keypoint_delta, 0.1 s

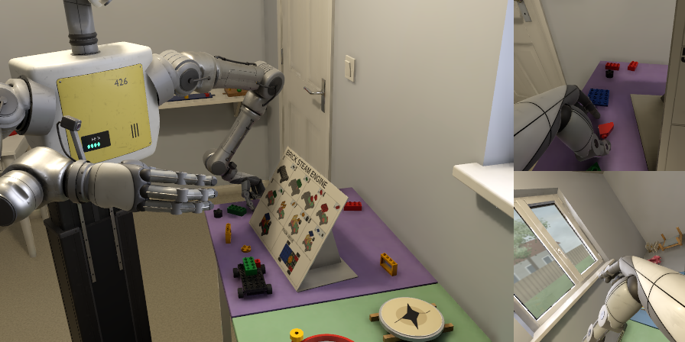R -115 324 721, 85 25 47, 52 -17 -84, 104, tips 9 -10 133, 25 112 135, 7 113 135, -11 113 131. L -23 856 1657, 31 86 -41, -74 -6 -67, 27, tips 14 -23 134, 16 -86 135, 7 -47 80, -11 -43 71. Base. Camera 879, -1 40 92, 100 4 0

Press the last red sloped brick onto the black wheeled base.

R500500500500500500500500500 L495480508504500503497500496t500500500i500506500m500500501r500500500 B500500500
